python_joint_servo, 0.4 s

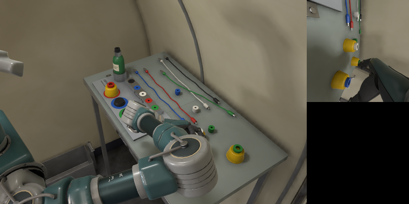R joints 110 33 -118 118 -131 106 -117, 527 -194 80, 2 -79 -61, 100 1 1, 96, tips 15 -12 123, 23 106 124, 6 105 125, -10 40 66, -22 39 59. Torso joints 625. Base. Camera 75 -530 794, 49 56 -67, 75 -66 0
arm.servo_j([1.918, 0.577, -2.067, 2.054, -2.295, 1.849, -2.042])
arm.gripper.move(0.096)
arm.move_thumb(0.015, -0.012, 0.123)
arm.move_index(0.023, 0.106, 0.124)
arm.move_middle(0.006, 0.105, 0.125)
arm.move_ring(-0.010, 0.040, 0.066)
arm.move_little(-0.022, 0.039, 0.059)
torso.move(0.625)
base.move(0.000, 0.000, 0.000)

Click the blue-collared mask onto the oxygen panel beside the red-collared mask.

arm.servo_j([1.921, 0.614, -2.041, 2.063, -2.278, 1.824, -2.024])
arm.gripper.move(0.089)
arm.move_thumb(0.015, 0.000, 0.124)
arm.move_index(0.024, 0.095, 0.125)
arm.move_middle(0.006, 0.099, 0.125)
arm.move_little(-0.021, 0.039, 0.059)
